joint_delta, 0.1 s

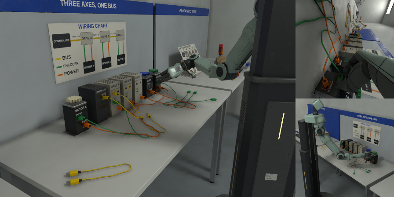R joints -26 31 67 63 -83 -145, 579 473 103, 38 74 -56, -88 48 3, 18, tips 20 30 149, 20 82 151, 8 52 88, -13 48 79. Torso joints 674. Base. Camera -1031 438 521, 94 8 -32, 9 -100 0

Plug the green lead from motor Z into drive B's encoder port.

R497435620482523563499t500500500i500499499m500500500r500500501 B500500500
